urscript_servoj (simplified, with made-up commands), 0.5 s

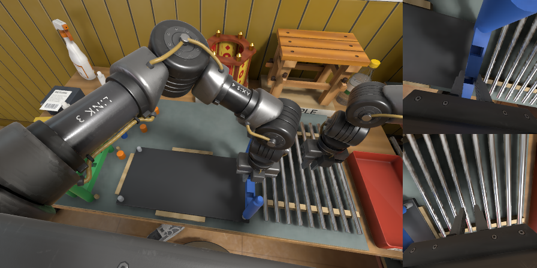R joints 95 40 -124 108 -60 -5 -25, 469 -306 118, 0 0 -100, 1 -100 0, 20. L joints 92 -20 -117 87 -63 3 19, 391 -109 121, 0 0 -100, 2 -100 0, 24. Torso joints 850. Base. Head 9 54. Camera 122 10 716, 58 9 -81, 15 -99 0
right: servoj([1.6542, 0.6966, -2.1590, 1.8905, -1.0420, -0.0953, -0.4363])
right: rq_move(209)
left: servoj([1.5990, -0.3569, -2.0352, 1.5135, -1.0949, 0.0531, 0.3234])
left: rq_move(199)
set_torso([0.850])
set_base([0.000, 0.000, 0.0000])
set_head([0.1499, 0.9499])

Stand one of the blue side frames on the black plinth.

right: servoj([1.6506, 0.6955, -2.1597, 1.8840, -1.0393, -0.0944, -0.4411])
left: servoj([1.5034, -0.3406, -2.0269, 1.4576, -1.1223, -0.0167, 0.2552])
left: rq_move(255)
set_torso([0.851])
